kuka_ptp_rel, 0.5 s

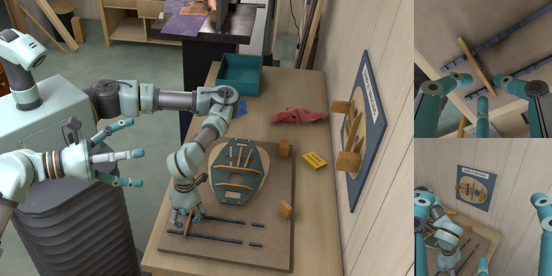R joints 83 27 -49 139 -150 72 -37, 408 69 460, 46 88 -7, 82 -46 -33, 142, tips 0 -82 147, 71 41 147, -71 41 147. L joints 85 52 -94 128 -131 103 79, 387 225 65, 0 0 -100, 82 57 0, 35, tips 0 26 146, 22 -13 146, -22 -13 146. Torso joints 392. Base. Camera 962 -255 1033, -54 54 -65, 71 71 0

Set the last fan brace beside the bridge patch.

L: PTP_REL {A1 -2.06, A2 -0.07, A3 -0.74, A4 -0.43, A5 -1.66, A6 -1.58, A7 0.15}
L: GRIP(19.1)
L: SET_thumb({thumb_x 0.0, thumb_y -7.8, thumb_z 0.0})
L: SET_index({index_x -5.8, index_y 3.4, index_z 0.1})
L: SET_middle({middle_x 3.7, middle_y 2.3, middle_z 0.0})
